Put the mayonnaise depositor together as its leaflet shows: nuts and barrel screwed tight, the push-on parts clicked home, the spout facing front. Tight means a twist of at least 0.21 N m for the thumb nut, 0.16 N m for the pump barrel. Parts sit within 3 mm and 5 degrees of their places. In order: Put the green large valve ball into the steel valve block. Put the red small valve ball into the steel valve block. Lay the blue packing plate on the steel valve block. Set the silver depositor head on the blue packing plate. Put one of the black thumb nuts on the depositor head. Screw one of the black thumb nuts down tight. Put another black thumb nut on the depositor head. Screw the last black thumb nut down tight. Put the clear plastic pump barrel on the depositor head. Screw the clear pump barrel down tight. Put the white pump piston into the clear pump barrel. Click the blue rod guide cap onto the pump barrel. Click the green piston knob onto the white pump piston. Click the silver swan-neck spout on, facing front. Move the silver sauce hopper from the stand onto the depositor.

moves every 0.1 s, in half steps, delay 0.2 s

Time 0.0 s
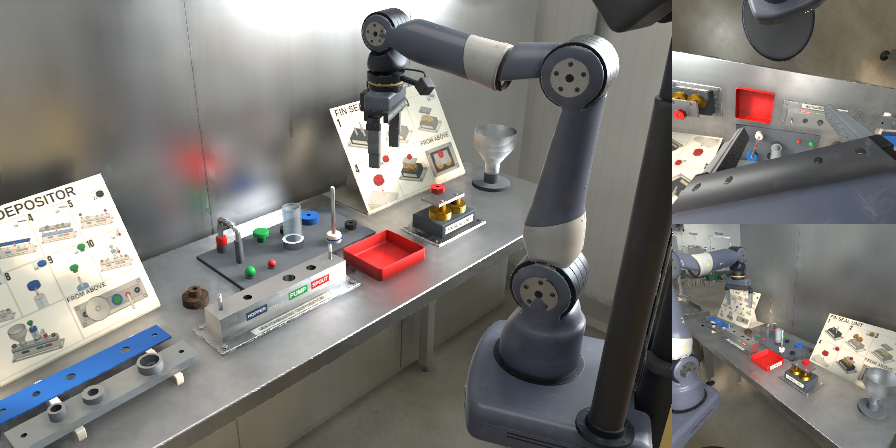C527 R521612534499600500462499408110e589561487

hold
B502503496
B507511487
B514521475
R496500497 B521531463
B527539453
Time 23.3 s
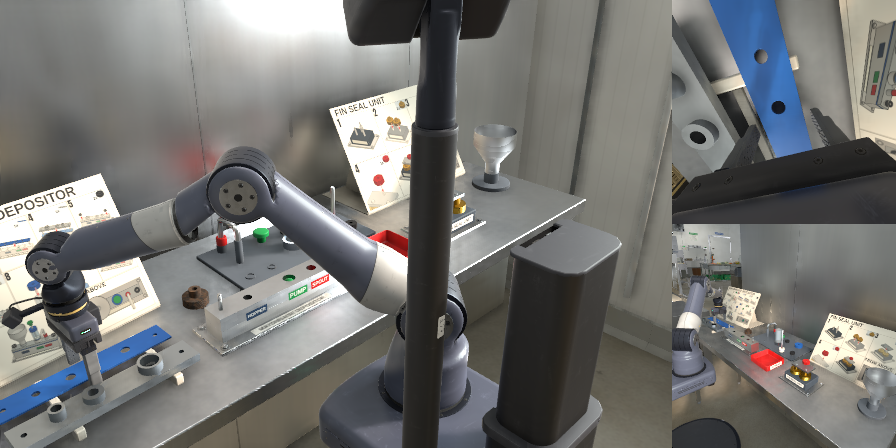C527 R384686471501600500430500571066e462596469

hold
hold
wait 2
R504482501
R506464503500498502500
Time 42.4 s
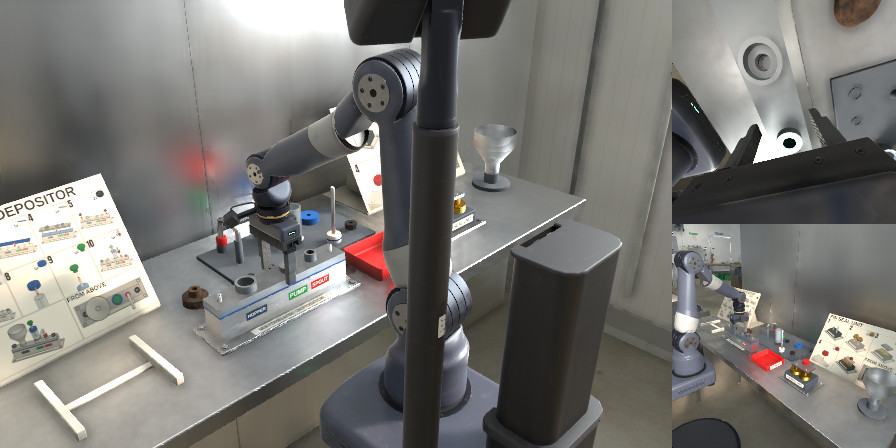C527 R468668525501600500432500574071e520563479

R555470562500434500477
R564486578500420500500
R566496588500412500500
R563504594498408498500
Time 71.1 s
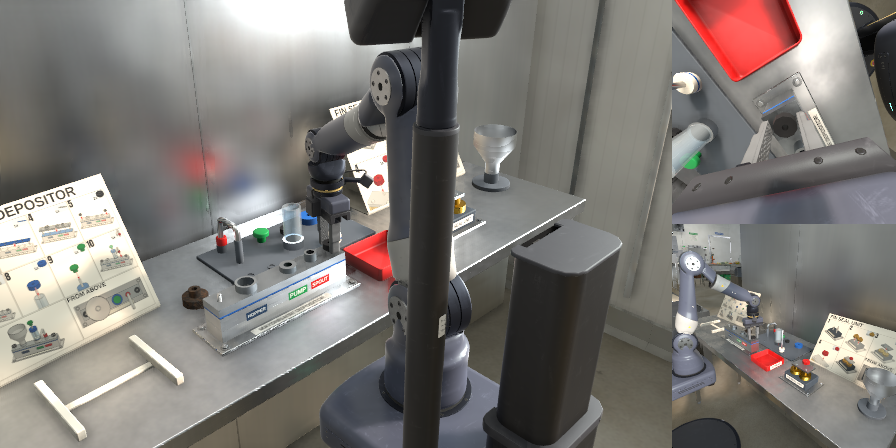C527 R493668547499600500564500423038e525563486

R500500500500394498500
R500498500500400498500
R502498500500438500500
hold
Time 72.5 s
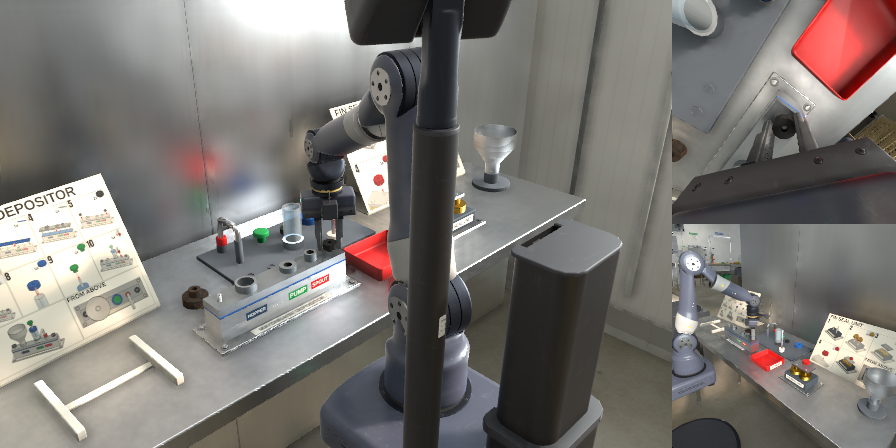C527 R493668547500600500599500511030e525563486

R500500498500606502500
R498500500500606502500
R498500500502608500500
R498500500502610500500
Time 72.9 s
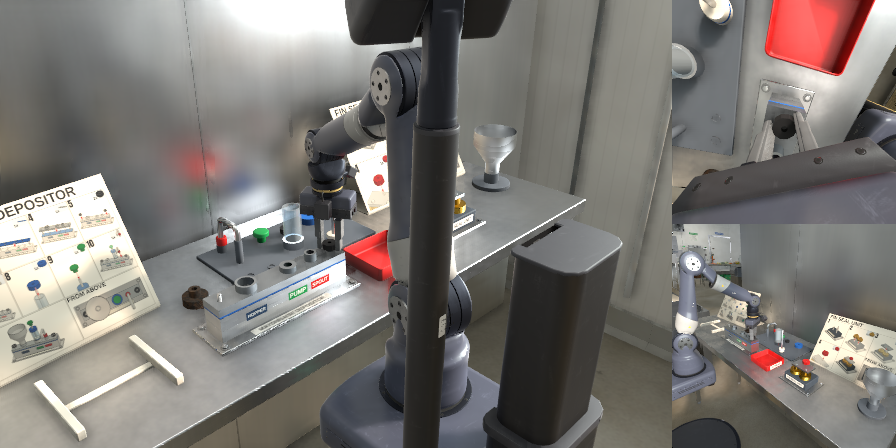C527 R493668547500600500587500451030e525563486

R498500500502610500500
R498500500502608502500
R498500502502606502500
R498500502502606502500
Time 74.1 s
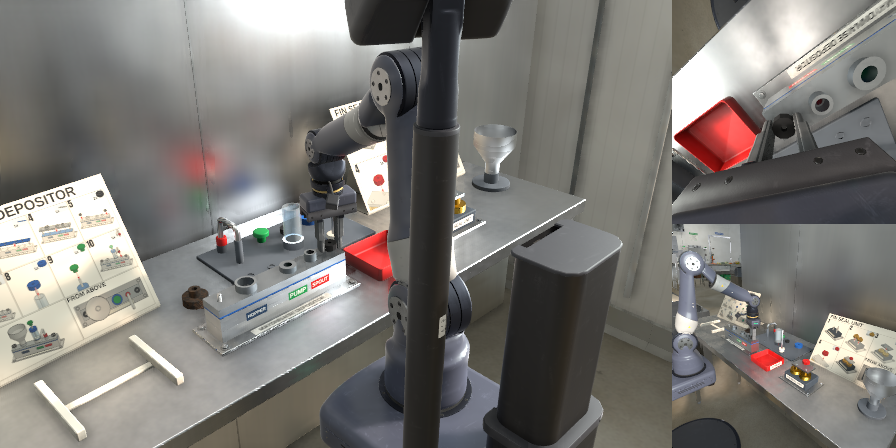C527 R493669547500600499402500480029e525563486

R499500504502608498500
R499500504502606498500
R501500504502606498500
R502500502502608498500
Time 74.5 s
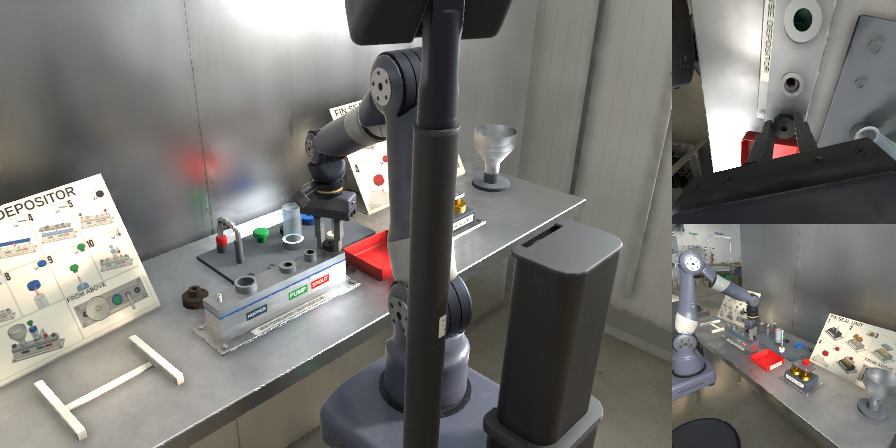C527 R493669547500600500418500557029e525563486

R502500502502610498500
R502500502502608498500
R502500502502608498500
R502500502502606498500
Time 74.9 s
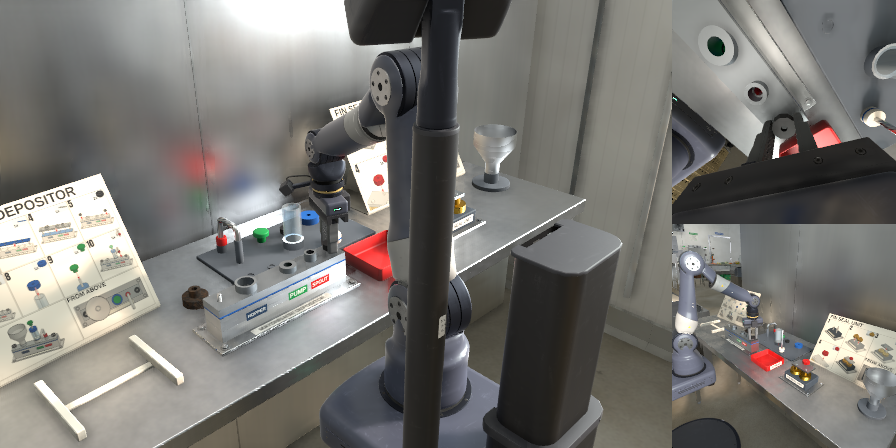C527 R493669547500600500484500599029e525563486

R502500502500606498500
R502500502500602498500
R502500502500564498500
R502500500500522498510
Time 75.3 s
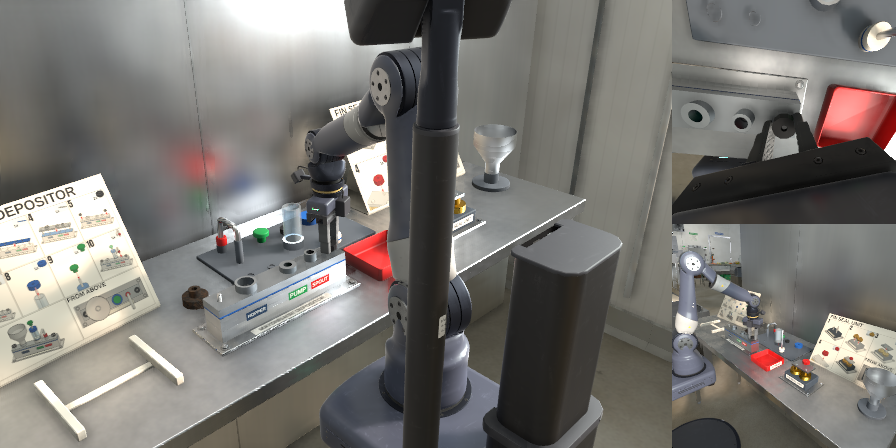C527 R493669547500600499559500580029e525563486

R500500500500504498509
hold
R502498500
R502498500500492500500
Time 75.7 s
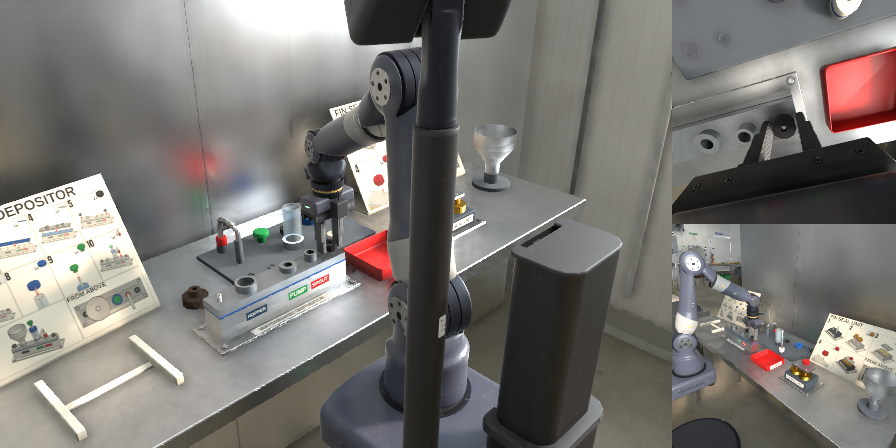C527 R493669547500600500574500567038e524563486

R502500500500454500500
R500500500500414500500
R500500500500398500500
R502498500500394500500
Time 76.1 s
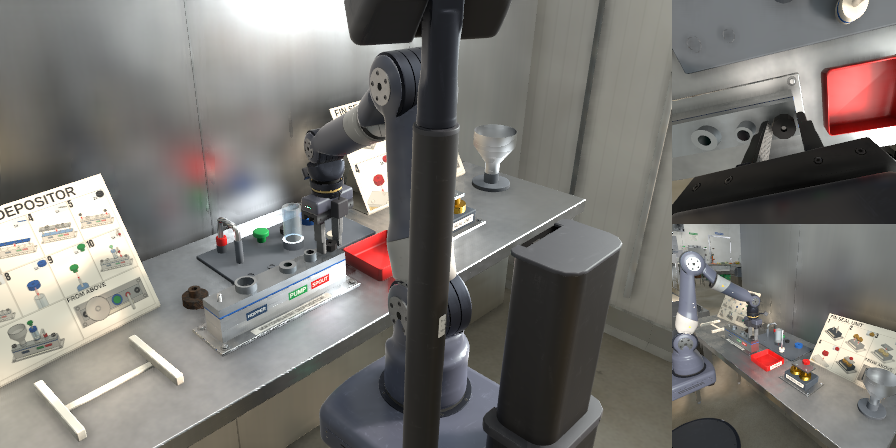C527 R493669547501600500556500583038e524563486

R502498500500392500500
R502500500498394500500
R500500498498394500500
R500500500498392500500
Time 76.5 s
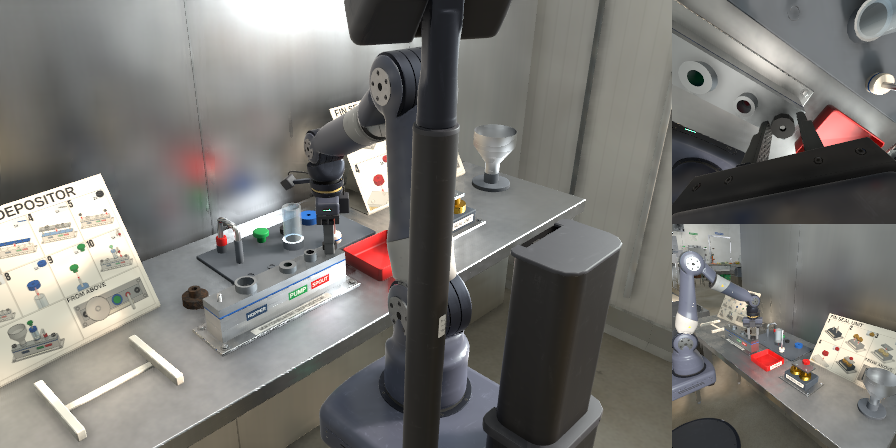C527 R493669547501600501480499598038e525563486

R500500500500394500500
R502500500500394500500
R502498498500394500500
R500500498498394500500
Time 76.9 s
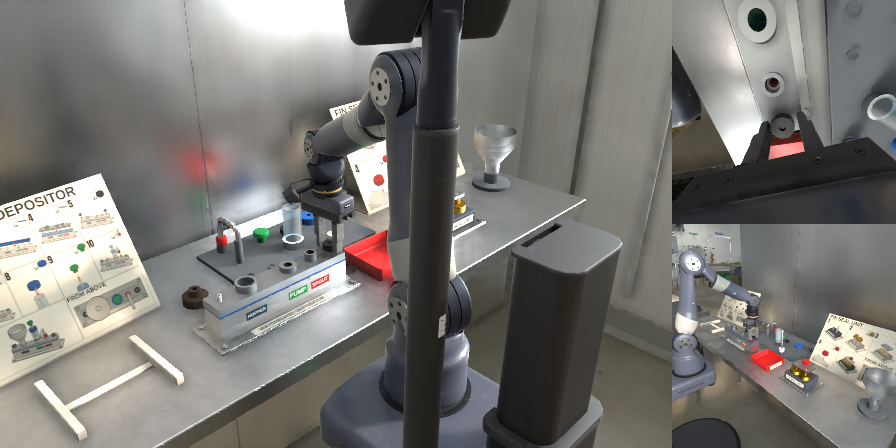C527 R493669547500600501415500553038e525563485

R500500500498394500500
R500500500498396500500
R502500500500394500500
R502500500500394500500
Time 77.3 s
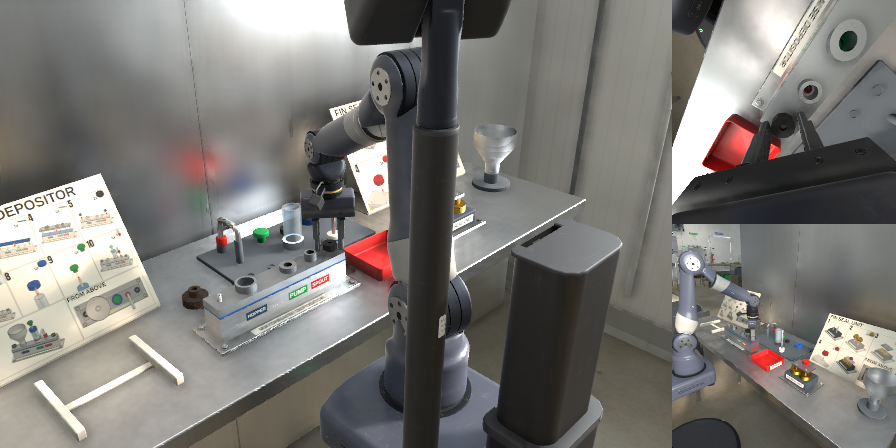C527 R493669547500600500403500477038e525563486

R500498500500394500500
R500498498498392500500
R500500498498392500500
R502500500500392500500
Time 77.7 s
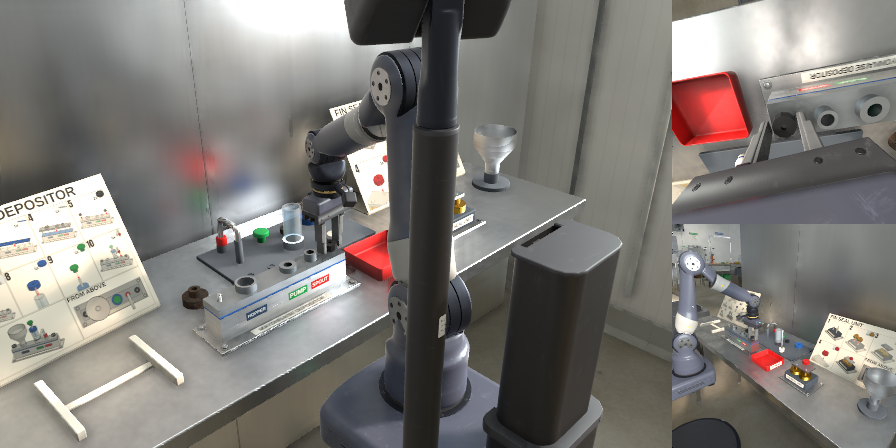C527 R493669547499600500449500414038e525563486

R502500500500392500500
R500498500500394500500
R500500500500394500500
R500500500500394500500
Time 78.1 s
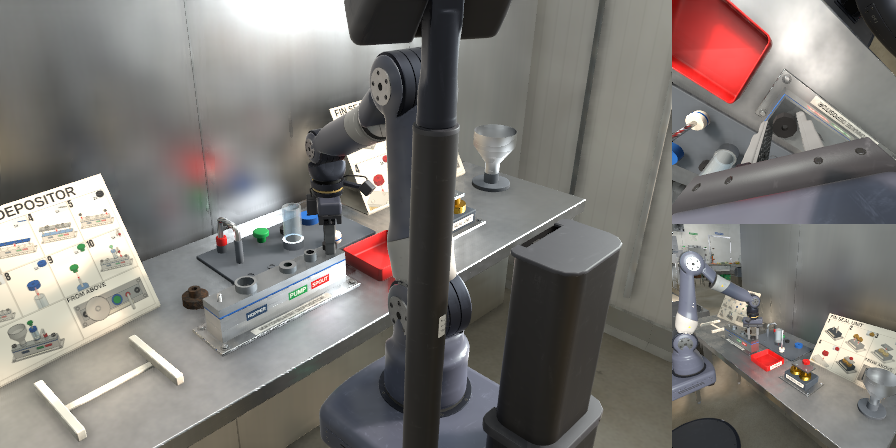C527 R493669547500600500527500404038e525563486

R502500500500394500500
R502498500500394500500
R502498498500394500500
R500500498500402500500
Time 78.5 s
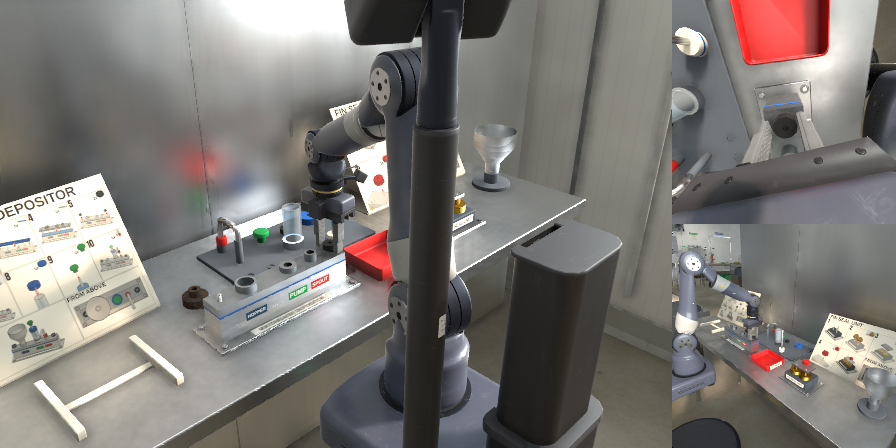C527 R493669547500600500588500452038e525563486

R500500500500438500500
hold
R502498500500496500500
hold
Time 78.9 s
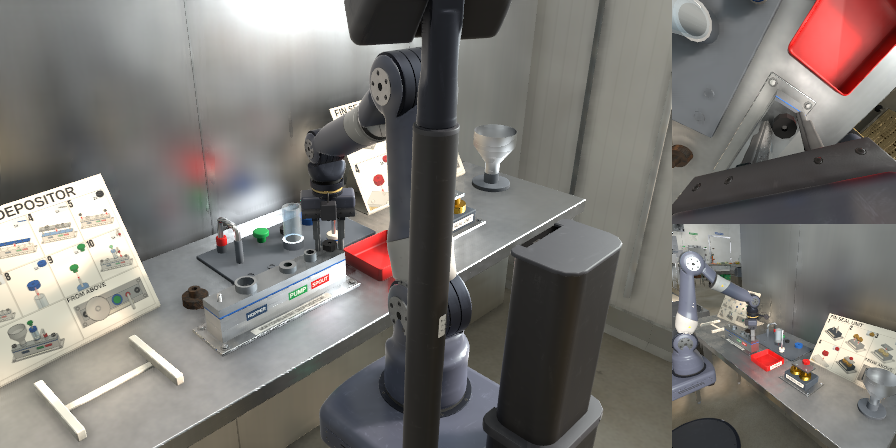C527 R493669547500600500600500508038e525563486

R500500500500500500482
hold
hold
hold
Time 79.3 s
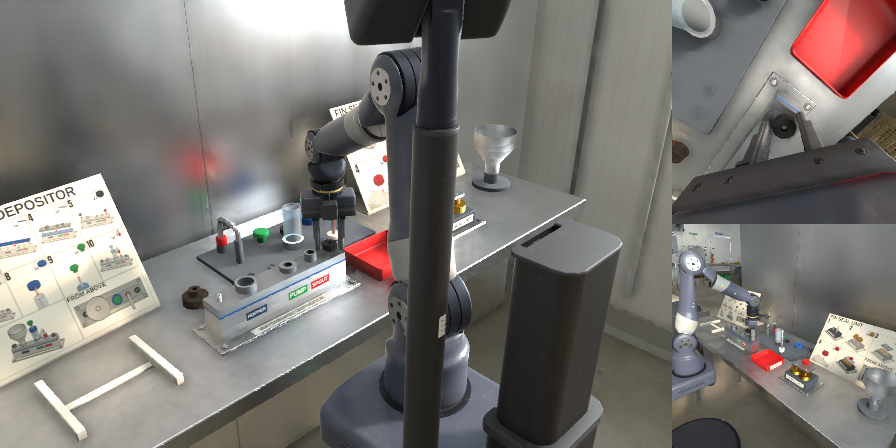C527 R493669547500600500600500509031e525563486

hold
hold
R500500500500544500500
R500500500500588500500
R500500500500604500500
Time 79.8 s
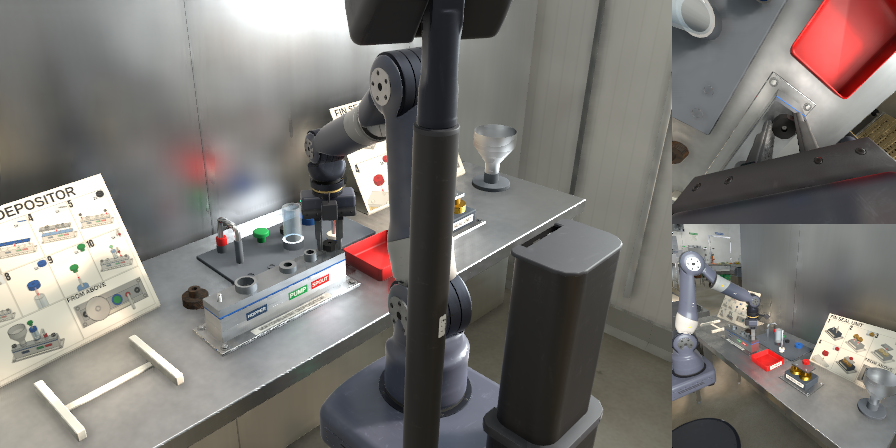C527 R493669547500600500600500505030e525563486

R500500500502604500500
R498500500502604500500
R498500500502604500500
R498500500500602500500
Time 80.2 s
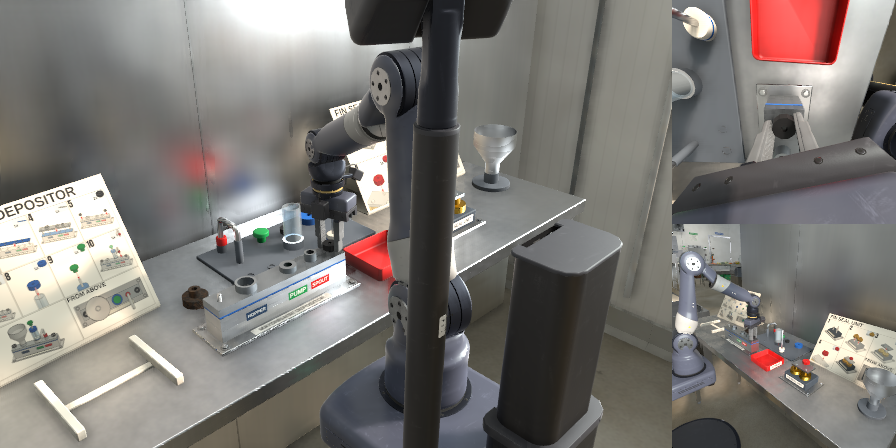C527 R493669547500600500575500434030e525563486

R498500502502604502500
R498500502502604502500
R498500502502606500500
R498500502502604500500
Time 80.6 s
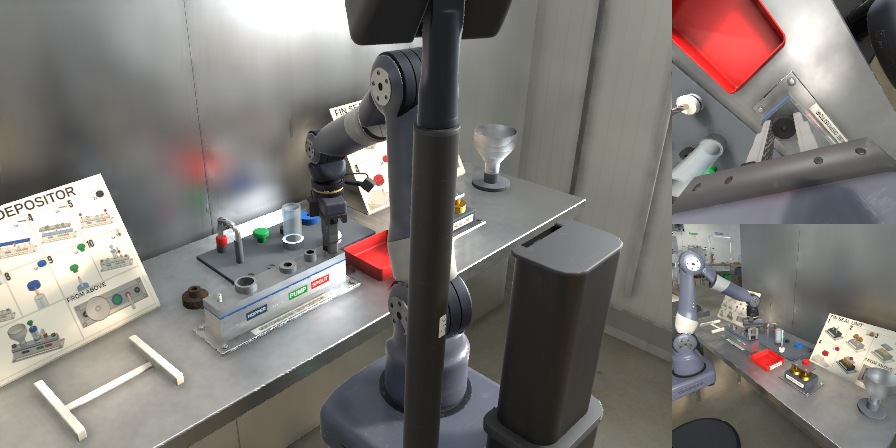C527 R493669547500600500508500400030e525563486

R497500504502602500500
R497500504504606501500
R497500504504606501500
R497500504504604501500
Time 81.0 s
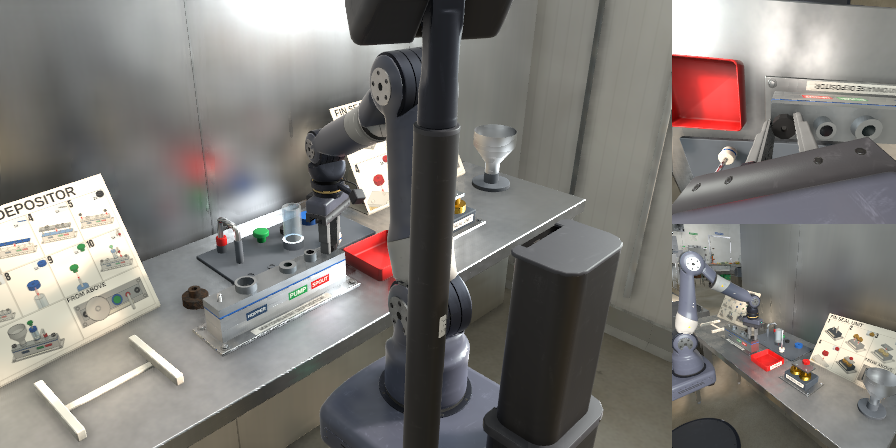C527 R493669547500600499436500423030e525563486

R499500504504604501500
R499500504504604501500
R499500504502604500500
R499500504502606500500
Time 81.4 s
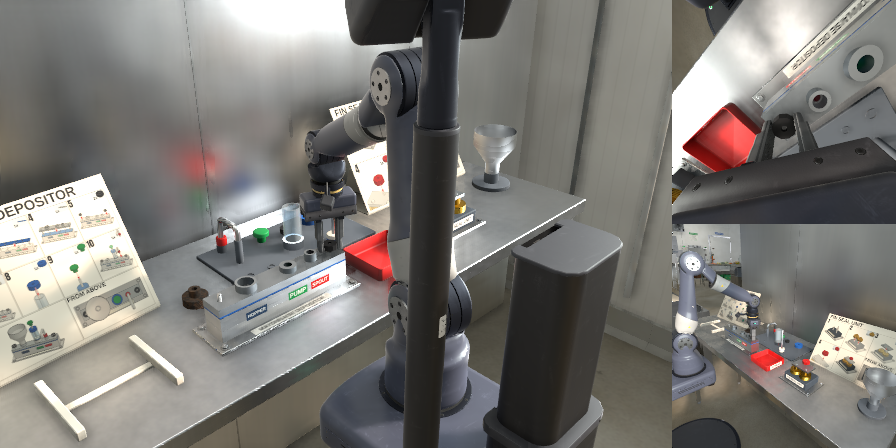C527 R493669547500600500401500490030e525563486

R499500504502604500500
R499500504502604500500
R500500502502606500500
R502500502502604498500
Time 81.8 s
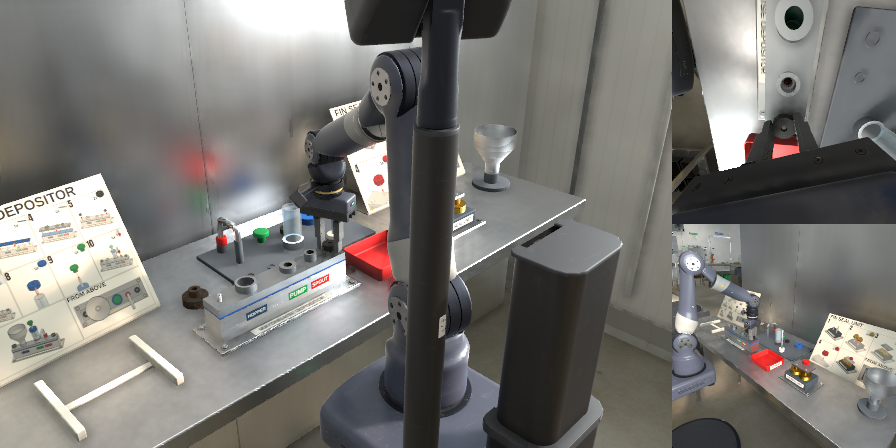C527 R493669547500600500422500562029e525563486

R502500502502604498500
R500500502502604500500
R500500502502598500500
R500500502502562500500
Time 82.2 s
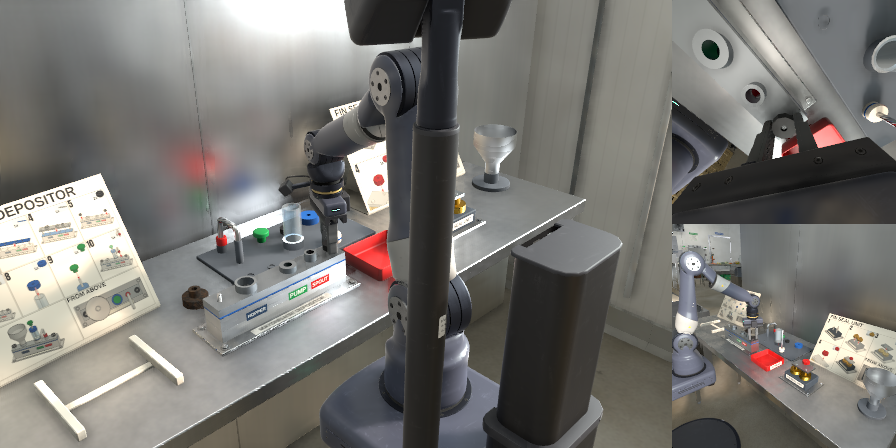C527 R493669547501600500488500599029e524563486

R500500502502524500500
hold
hold
R500500502502532500500
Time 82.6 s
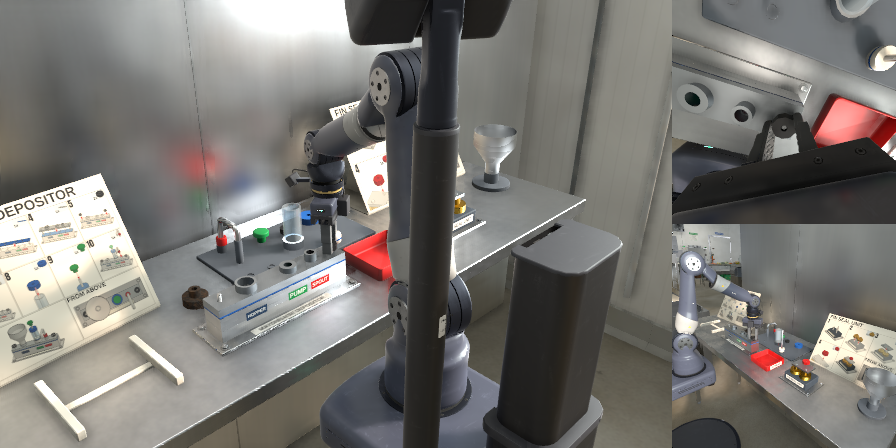C527 R493669547501600500524500597029e524563486

R500500502502556500500
R500500502502542500500
R502500502502518500500
hold
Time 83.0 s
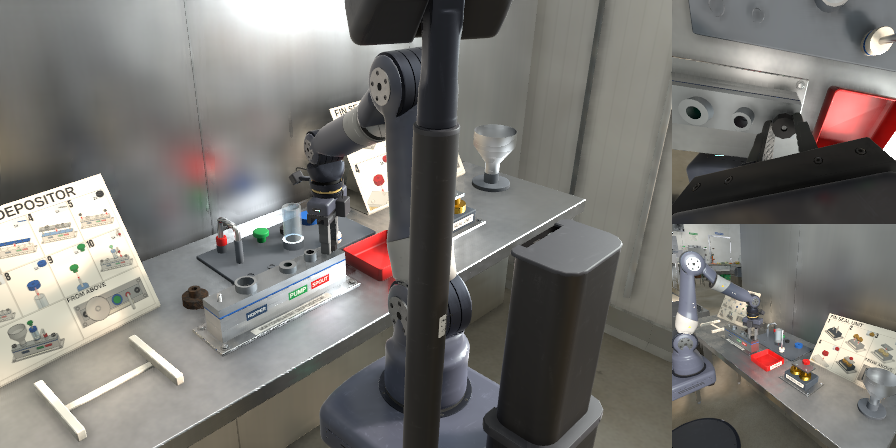C527 R493669547501600500546500589029e524563486

hold
R502500502500506500516
hold
hold
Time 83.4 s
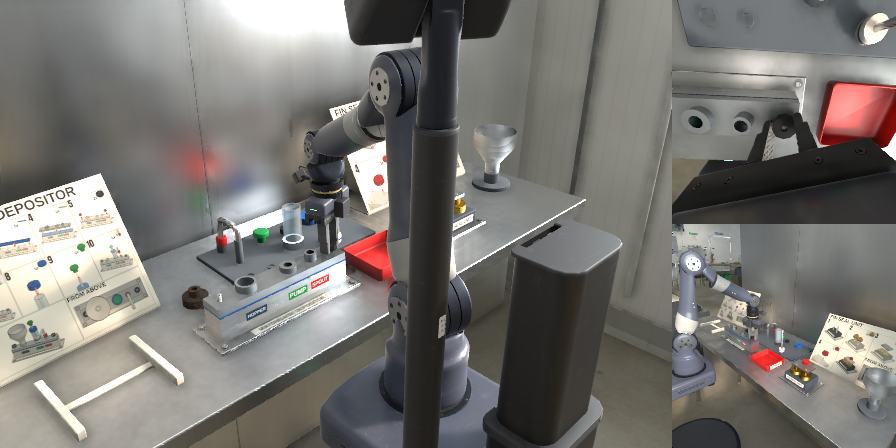C527 R493669547501600499549500587029e524563486

hold
hold
R500498498
hold
hold
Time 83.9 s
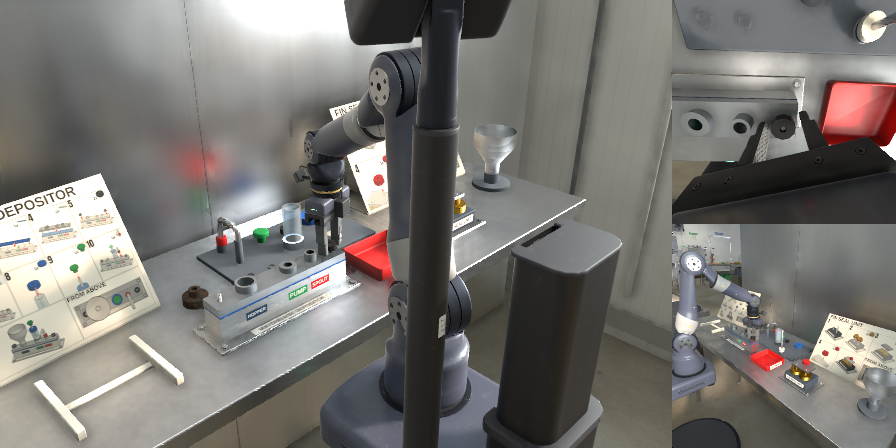C527 R493669547501600500550500586045e524563486

hold
R502486500
R501468504500496500500
R500454518500482500500
R498452540500464500503
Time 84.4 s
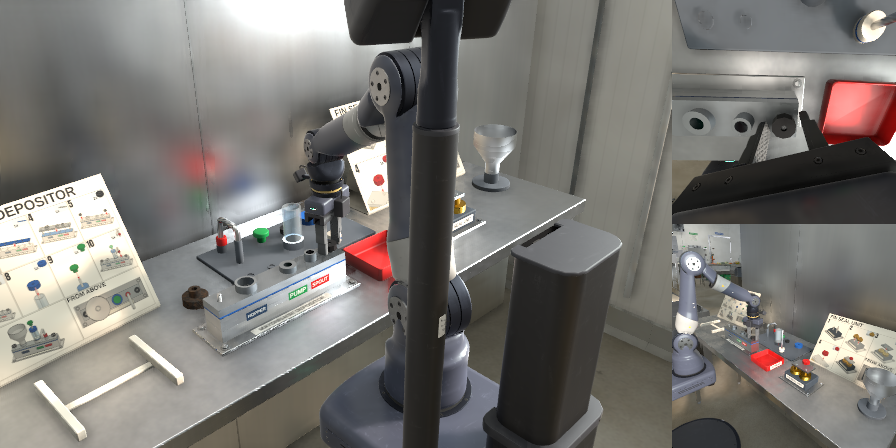C527 R493667547501600500550500587045e525563485

R493464568500438500500
R487482589500416500500
R478492600498408500500
R469494604500404500500
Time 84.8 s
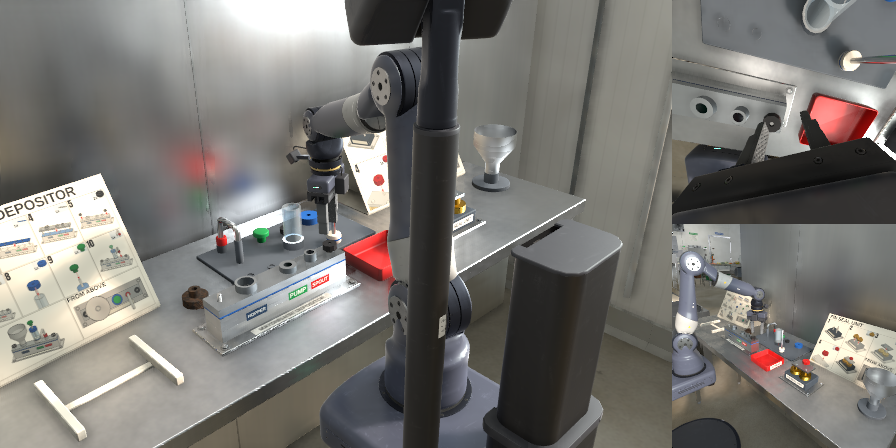C527 R492658558501600500517500599048e523565492

R460496600500402502500
R455498595500400502500
R448504588500404500500
R442512580500408500500
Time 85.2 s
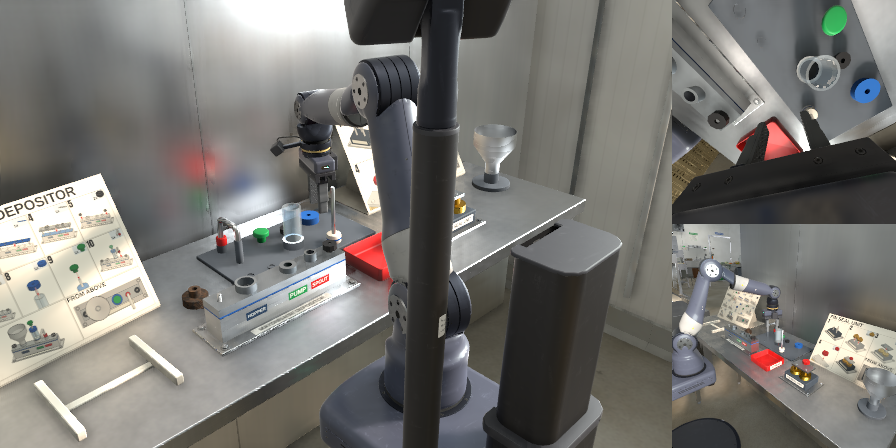C527 R485657580500600500448500585048e515573510

R444534568500418500500
R451556554502432502500
R457576541502444502500
R466584528502456500500
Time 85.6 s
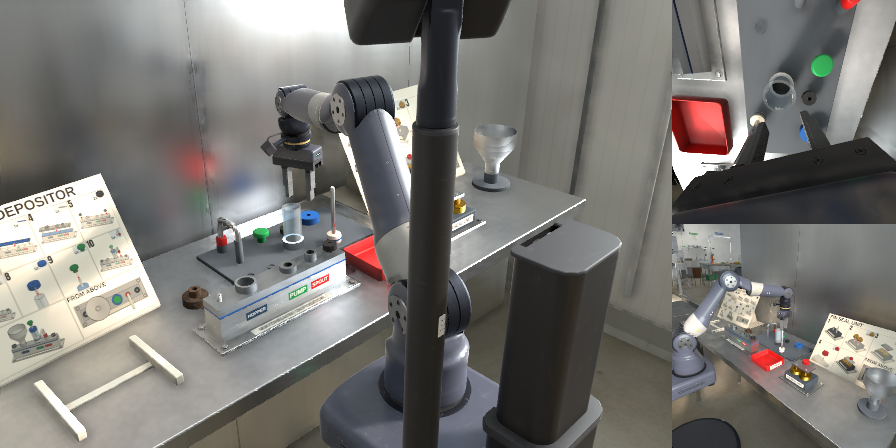C527 R473662597500600499407501536048e506587525

R476572518500470500500
R486544509500484500500
R493520503502492502500
hold
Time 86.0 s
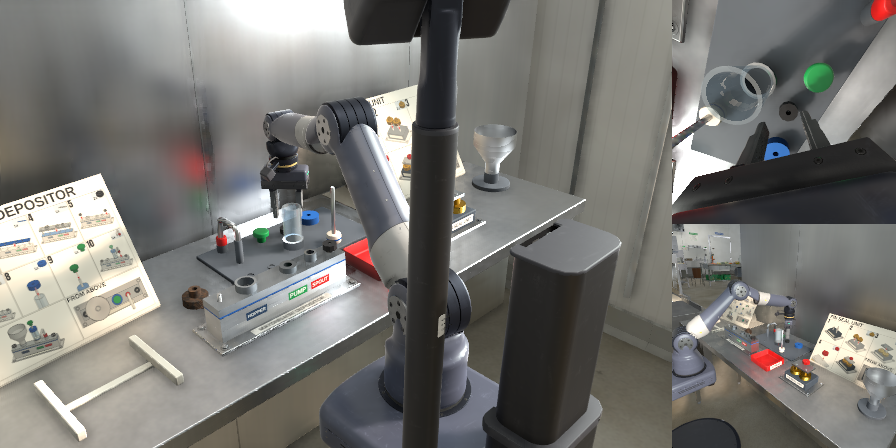C527 R466678603500600499400500508048e501596532

hold
R502498500
hold
hold
